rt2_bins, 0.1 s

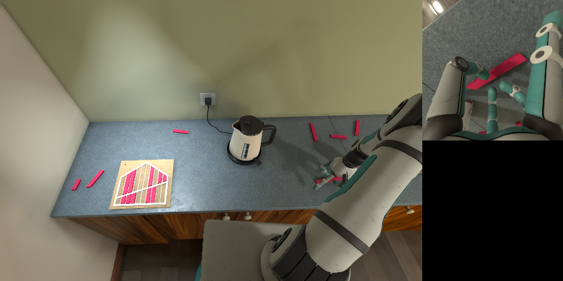R 463 -361 22, 0 2 -100, 97 24 0, 27, tips 0 -22 133, 108 -35 133, 13 17 133, -13 17 133, -111 -36 131. Base. Camera 15 188 905, 59 3 -81, 6 -100 0

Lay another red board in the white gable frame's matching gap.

0 128 129 125 128 128 128 212 128 128 128 128 128 128 128 128 128 128 128 128 128 128 128 128 128 128
